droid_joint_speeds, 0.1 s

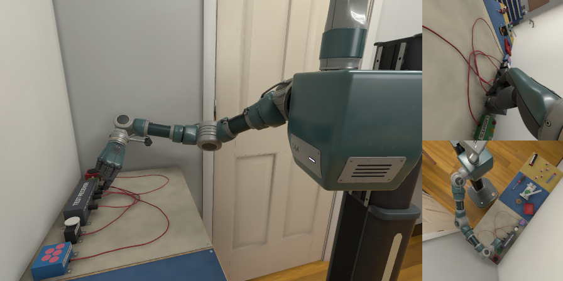R joints 52 37 -31 60 92 -87 -112, 643 -225 36, 41 19 -89, -34 94 5, 0, tips 14 37 125, 16 59 126, 7 45 63, -10 43 56, -22 41 51. Torso joints 631. Base. Camera 328 442 383, -5 -96 -28, -100 4 1

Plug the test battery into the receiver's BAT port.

[0.04, -0.04, -0.02, -0.08, -0.02, 0.00, -0.03, 1.00, 0.000, 0.000, 0.000, 0.000, 0.000, 0.000, 0.000, 0.000, 0.000, 0.000, 0.000, 0.000, 0.000, 0.000, 0.000, 0.000, 0.000, 0.000, 0.00]
